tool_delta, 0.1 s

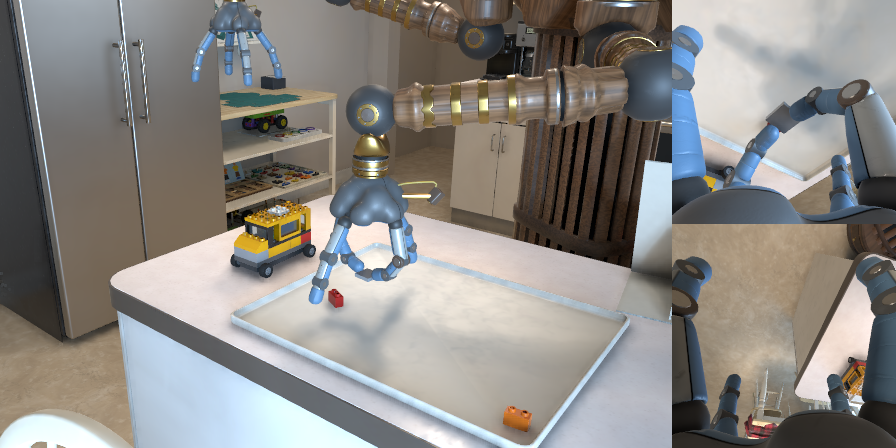R -255 205 1681, 0 100 0, 36 0 -93, 195, tips 0 -110 179, 109 0 179, 0 109 179, -109 0 179. L 58 457 988, 0 100 0, 70 0 -72, 25, tips 0 22 163, 117 0 176, 0 -22 163, -120 0 176. Base. Camera 1439, 0 35 94, 100 -1 0

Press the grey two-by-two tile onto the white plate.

R500500501500500500500r500500500 L500498449500500500485t500496498i498500500m500506496r501500500 B500500500
